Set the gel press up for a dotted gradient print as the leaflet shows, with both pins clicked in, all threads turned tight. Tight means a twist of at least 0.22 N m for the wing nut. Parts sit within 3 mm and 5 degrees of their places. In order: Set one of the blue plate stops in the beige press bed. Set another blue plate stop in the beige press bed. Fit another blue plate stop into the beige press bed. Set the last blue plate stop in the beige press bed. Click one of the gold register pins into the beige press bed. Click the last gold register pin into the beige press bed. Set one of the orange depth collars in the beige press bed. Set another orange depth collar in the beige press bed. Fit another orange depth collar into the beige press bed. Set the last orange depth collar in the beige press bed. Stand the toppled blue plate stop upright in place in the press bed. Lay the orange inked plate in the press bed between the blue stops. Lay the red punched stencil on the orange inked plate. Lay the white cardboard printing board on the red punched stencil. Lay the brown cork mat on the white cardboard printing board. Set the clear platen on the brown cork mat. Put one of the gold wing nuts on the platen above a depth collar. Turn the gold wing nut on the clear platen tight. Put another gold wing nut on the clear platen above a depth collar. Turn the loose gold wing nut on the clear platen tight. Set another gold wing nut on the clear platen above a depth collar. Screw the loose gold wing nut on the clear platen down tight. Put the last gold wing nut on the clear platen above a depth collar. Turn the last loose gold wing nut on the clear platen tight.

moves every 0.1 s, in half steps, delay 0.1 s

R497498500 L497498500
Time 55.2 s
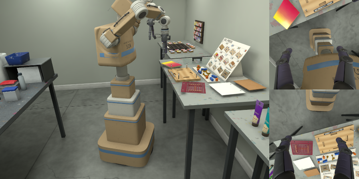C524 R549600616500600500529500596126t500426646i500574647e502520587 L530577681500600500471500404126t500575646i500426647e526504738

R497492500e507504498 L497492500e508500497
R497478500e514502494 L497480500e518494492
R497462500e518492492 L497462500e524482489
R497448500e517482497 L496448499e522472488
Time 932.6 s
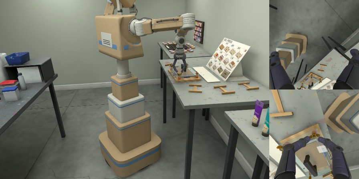C524 R577636616501600500405500531022t500481646i500519646e576541569 L493582789500600500575500567126t500601627i500397629e443506769

R499496499500388500500e500490508
R499500499499392499500
R499518499499414499500
R499536499500450500500
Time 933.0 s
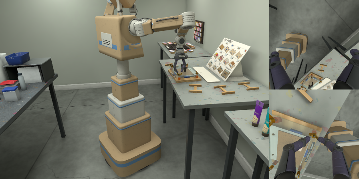C524 R578636616501600500411500455022t500481646i500519646e576539569 L493582789500600500575500567126t500601627i500397629e443506769

R499530499500514500500
R499510499501574499500
R497498497501604499500
R497498497501608501500e500504497
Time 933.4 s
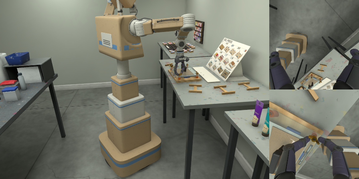C524 R578641616501600500410501457022t500481646i500519646e576543570 L493582789500600500575500567126t500601627i500397629e443506769

R499498499500608500500
R499498499500610500500
R497498497500610500500
R497498497501608499500
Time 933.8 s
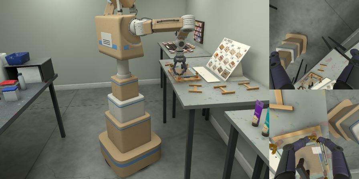C524 R577642616500600500406501533023t500480646i500519646e576545570 L493582789500600500575500567126t500601627i500397629e443506769

R497498497501610499500t500501500i500499500e501504501 Le506500500
R499498499501612501500
R499496499501610501500t500501501
R499498499500610500500
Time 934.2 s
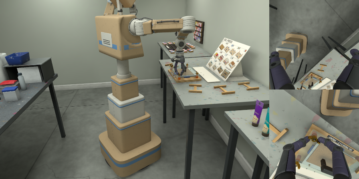C524 R578642616501600500455500589022t500480646i500519646e576546569 L493582789500600500575500567126t500601627i500397629e443506769

R499498499500610500500i500499500
R497498500501612499500t500501500e501502501
R499498499501612499500
R499496499500610500500t500501499
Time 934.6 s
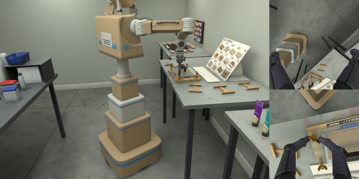C524 R577642616501600500531500595022t500481647i500519647e576547568 L493582789500600500575500567126t500601627i500397629e443506769

R499496499501610501500
R499494499501598499500
R499478499501552499500i500498500
R499460499500492500500e500466503 Le504500501
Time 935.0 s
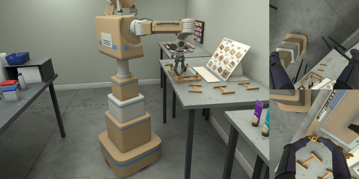C524 R577641616501600500588500548022t500481646i500519647e576549568 L493582789500600500575500567126t500601627i500397629e443506769

R499466499500436500500e500460506
R497484500500402500500e502470507
R497496500499388501500t500499500i500501500
R499498499499388501500i500501500
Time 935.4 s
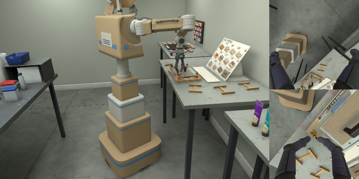C524 R577636616501600500567499574020t500482646i500518647e576543568 L493582789500600500575500567126t500601627i500397629e443506769

R499498499500384500500
R499498499500386500500
R499498499499386499500e502492510
R499498499499386499500
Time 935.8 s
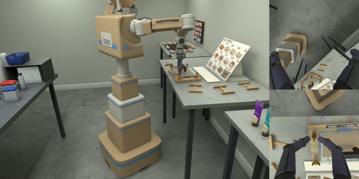C524 R577636616500600500494500600021t500481646i500519647e576542568 L493582789500600500575500567126t500601627i500397629e443506769

R497498497500386500500
R497496497500384500500
R499498499500384500500
R499498499500384500500
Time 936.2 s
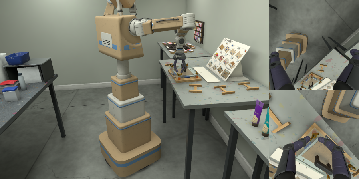C524 R577636616501600500424500565022t500481646i500519647e576541568 L493582789500600500575500567126t500601627i500397629e443506769

R499498499499388499500
R499496499499386499500e502492510
R499498499500386500500
R497502500500392500500
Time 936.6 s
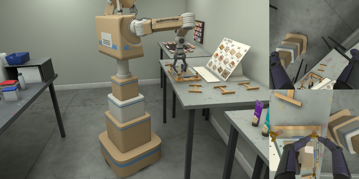C524 R577636616501600500401501488022t500481646i500519647e576540569 L493582789500600500575500567126t500601627i500397629e443506769

R497520497500416500500
R499534499500450500500
R499528499500514500500e505514510
R499510499500574500500e502510507
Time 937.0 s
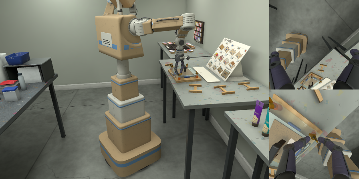C524 R577640616500600500424500435022t500481646i500519647e576542570 L493582789500600500575500567126t500601627i500397629e443506769

R499500499501604499500e500506500
R499498499501610499500
R499496499500612500500
R499498499500612500500t500501500
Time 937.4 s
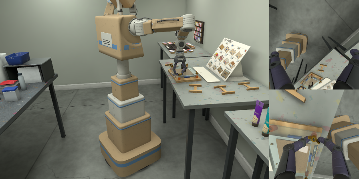C524 R577642616501600500400501491022t500480646i500519647e576544570 L493582789500600500575500567126t500601627i500397629e443506769

R497498497500610500500e499506501
R497498497500612500500
R497498497500610500500
R499498499501610499500
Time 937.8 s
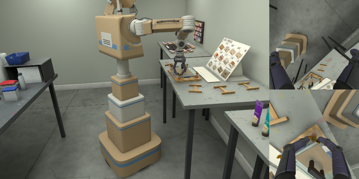C524 R577642616501600500423501564022t500481646i500519647e576545569 L493582789500600500575500567126t500601627i500397629e443506769

R499498499501610499500e501498501
R497498497501612501500
R499496499501612501500
R499498499500610500500e501504501
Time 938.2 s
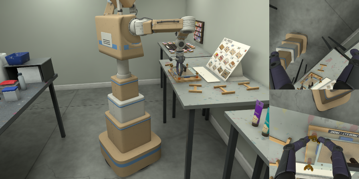C524 R578642616501600500491500600022t500481646i500519647e576546569 L493582789500600500575500567126t500601627i500397629e443506769

R499498499500612500500
R499496499501610499500i500499499
R499496499501612499500
R499494499501604499500i500498499e502502504
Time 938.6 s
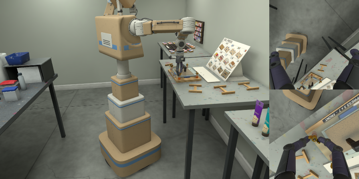C524 R577642616501600500564500577022t500481646i500519647e576547568 L493582789500600500575500567126t500601627i500397629e443506769

R499476499500552500500
R499460499500500500500
R496466499500482500500
R497484497500490500500i500499500
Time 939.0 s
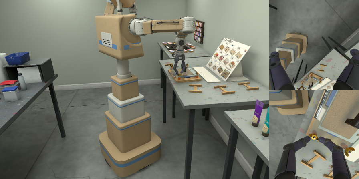C524 R578638616501600500589499546021t500481646i500519646e576546568 L493582789500600500575500567126t500601627i500397629e443506769

R499496499
Ri500501501
hold
hold
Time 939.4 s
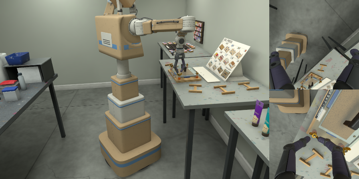C524 R577636616501600500587500550021t500481646i500518647e576545567 L493582789500600500575500567126t500601627i500397629e443506769

R497498500500454500500
R497498500500408500500
R499498499500386500500e500494506
R499498499500384500500
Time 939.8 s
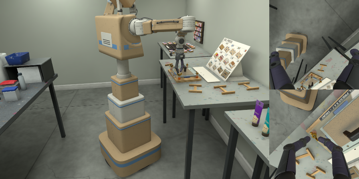C524 R577636616501600500560500580021t500481646i500519647e576545568 L493582789500600500575500567126t500601627i500397629e443506769

R499498499500384500500
R499496499500388500500e500494508
R499498499499388499500
R499498499499386499500
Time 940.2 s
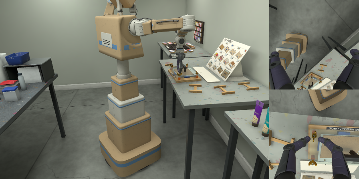C524 R577636616500600500484500599021t500481646i500519647e576543568 L493582789500600500575500567126t500601627i500397629e443506769

R497498497499382499500e502490507
R499496499500384500500
R499496499500388500500
R499498499500386500500
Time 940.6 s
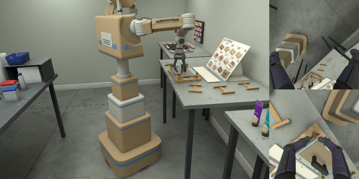C524 R577636616501600500417500556021t500481646i500519647e576542568 L493582789500600500575500567126t500601627i500397629e443506769

R499498499499386499500
R499498499499384499500e502490510
R499498499500386500500
R499500499500390500500
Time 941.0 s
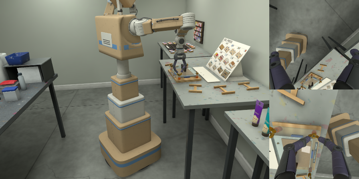C524 R578636616501600500403501478021t500481646i500519647e576541569 L493582789500600500575500567126t500601627i500397629e443506769

R497518497500416500500
R499536499499450499500
R499530499500514500500
R499510499500574500500e502510507
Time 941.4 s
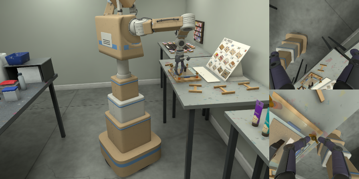C524 R578641616501600500425500434021t500481646i500519647e576542570 L493582789500600500575500567126t500601627i500397629e443506769

R499498499501606499500e500502503
R499498499501612499500
R497498497500612500500
R497498497501612501500i500499499
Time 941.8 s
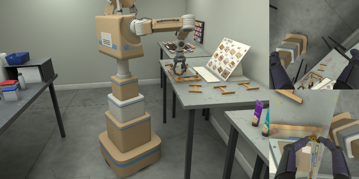C524 R578642616501600500400501500022t500481646i500519647e576544570 L493582789500600500575500567126t500601627i500397629e443506769

R499498499500612500500
R497498497500612500500e500504500
R497496497500612500500
R499496499501612499500
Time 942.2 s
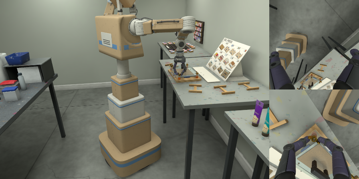C524 R577642616501600500430500571021t500481646i500519646e576546569 L493582789500600500575500567126t500601627i500397629e443506769

R499498499501612499500
R499498499501610501500e501504501
R499498499501610501500
R499498499500610500500
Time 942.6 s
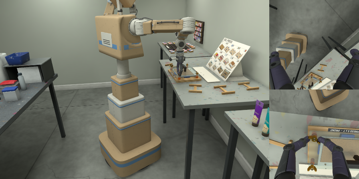C524 R578642616500600500501500600021t500481646i500519646e576547569 L493582789500600500575500567126t500601626i500397629e443506769

R499498499501612499500i500500501
R499498499501614499500
R499496499500612500500e502502504
R499494499500604500500i500499500
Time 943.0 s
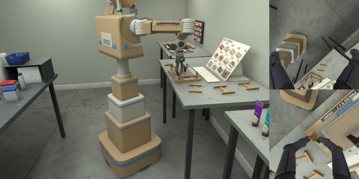C524 R577642616501600500572499569022t500481646i500519647e576549568 L493582789500600500575500567126t500601627i500397629e443506769

R499476499500552500500
R499460499500492500500e499470499 Le506500500
R497466497500438500500e500464503
R499484499500408500500i500499499e500476508
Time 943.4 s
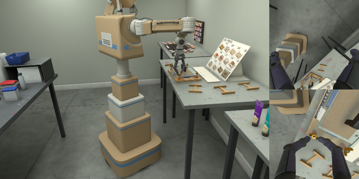C524 R578637616501600500586499551021t500481646i500519647e576546568 L493582789500600500575500567126t500601627i500397629e443506769

R497496500500396500500e502490504
R499498501500396500500
R499498499500394500500i500501500
R497500497500394500500
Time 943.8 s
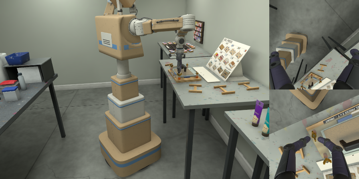C524 R578636616501600500531500595020t500481646i500518646e576543568 L493582789500600500575500567126t500601627i500397629e443506769

R497498497499392499500e502492507
R499498499499394499500
R500496500500396500500
R499498499499394501500
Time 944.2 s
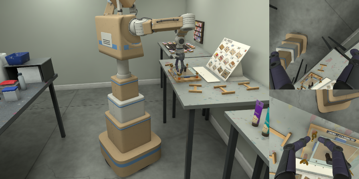C524 R577636616501600500458500591021t500481646i500519646e576542568 L493582789500600500575500567126t500601627i500397629e443506769

R499498499500394500500
R499498499499394499500
R497496497499394499500
R497496497500396500500
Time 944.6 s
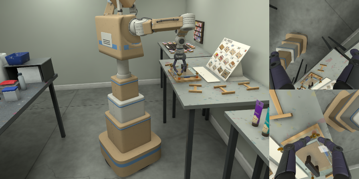C524 R578636616501600500407501537021t500481646i500519646e576542568 L493582789500600500575500567126t500601627i500397629e443506769

R499498499500394500500e500492508
R499502499500400500500
R497520500500418500500
R499538499500444500500
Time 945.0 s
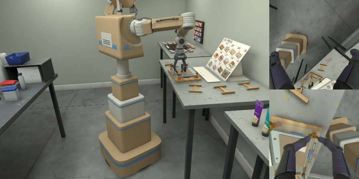C524 R577637616500600500406500466021t500481646i500519646e576540569 L493582789500600500575500567126t500601627i500397629e443506769

R499530499500472500500
hold
hold
R499498499
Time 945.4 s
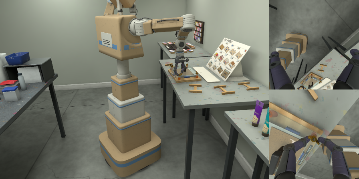C524 R577642616500600500413500450021t500481646i500519646e576543570 L493582789500600500575500567126t500601627i500397629e443506769

Ri500495500
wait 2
Ri500495500
Rt500503499i500496498
Rt500507497i500490496
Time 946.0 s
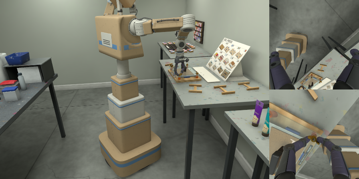C524 R577642616500600500413500450017t500481646i500515647e576543570 L493582789500600500575500567126t500601627i500397629e443506769

R499498499t500511496i500485493
hold
R499496499500506500500t500506498i500490496
R499496499500534500500t500502500i500494498
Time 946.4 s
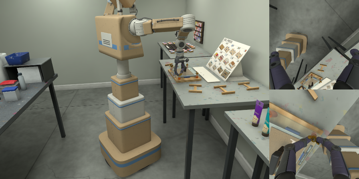C524 R577642616500600500413500450012t500484645i500513646e576544570 L493582789500600500575500567126t500601627i500397629e443506769

R499496499501566499500
R499498499501582499500
R499498499500584500500t500503499e500502506
R500498497500588500500
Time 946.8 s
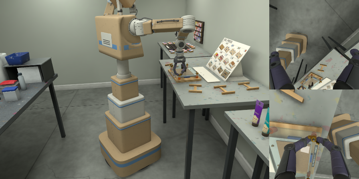C524 R577642616501600500400501494014t500484646i500514646e576545569 L493582789500600500575500567126t500601627i500397629e443506769

R500498497500586500500t500504499
R500498497500588500500t500503499
R499498499500586500500t500504499i500492497
R499498499500586500500t500505498i500490496e500500500
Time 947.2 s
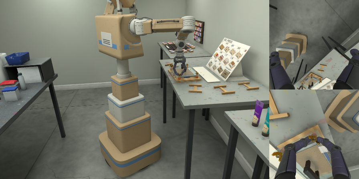C524 R577642616501600500415501552014t500484645i500514646e576546569 L493582789500600500575500567126t500601627i500397629e443506769

R498498496500588500500t500503499i500491497
R498496496500588500500i500492497
R497496497500586500500t500504499i500491497
R497498497501588499500t500505498i500489495
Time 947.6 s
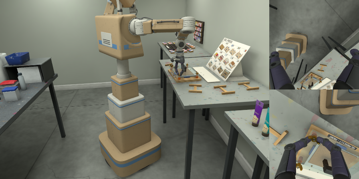C524 R578642616500600500461501592014t500484646i500514646e576546569 L493582789500600500575500567126t500601627i500397629e443506769

R497498497501586499500t500506498i500487495
R497498497501586501500t500507497i500486494e501500501
R499498499501584501500t500509496i500485493
R499496499500566500500
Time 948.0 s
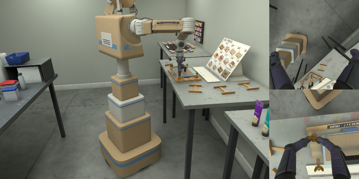C524 R578642616500600500519500598014t500484645i500514646e576548569 L493582789500600500575500567126t500601627i500397629e443506769

R499498499500486500500t500510496i500484493
hold
hold
hold
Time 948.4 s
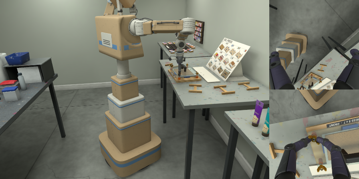C524 R578642616500600500520500598012t500485645i500513646e576548569 L493582789500600500575500567126t500601627i500397629e443506769

hold
R497474497t500506498i500488496
R497448497t500502499i500496499e498468493
R499420499t500498500i500501500e495442493 L497498497
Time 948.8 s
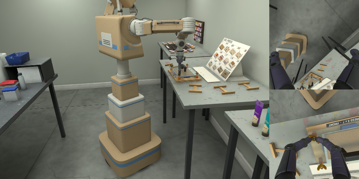C524 R577640616500600500520500598009t500487645i500512646e576547568 L493582789500600500575500567126t500601627i500397629e443506769

R497406500t500491501i500510501e492426500
R499402501t500479502i500523502e489426498
R500404500t500478501i500525501e483422501
R499422499t500483501e484440499
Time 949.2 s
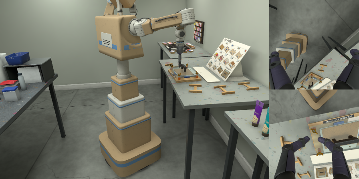C524 R577621616501600501520499598032t500474646i500523646e574534566 L493582789500600500575500567126t500601627i500397629e443506769

R497444497e487458502
R499470499e493476505
Re499492507
Rt500499500
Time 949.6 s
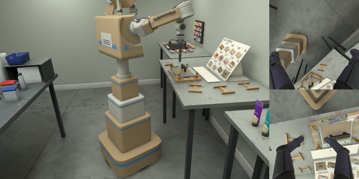C524 R577612616501600500521500598058t500462646i500537646e571524565 L493582789500600500575500567126t500601627i500397629e443506769

hold
hold
hold
hold
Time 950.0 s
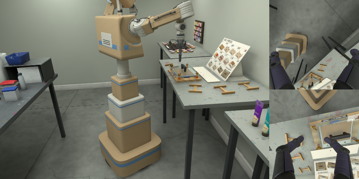C524 R578612616500600500521500598059t500462646i500537646e571524566 L493582789500600500575500567126t500601627i500397629e443506769

hold
hold
hold
hold
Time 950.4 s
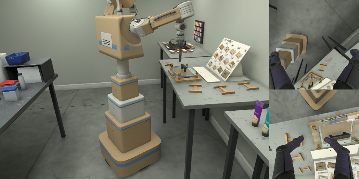C524 R578612616500600500520500598059t500462646i500537646e571524566 L493582789500600500575500567126t500601627i500397629e443506769

done
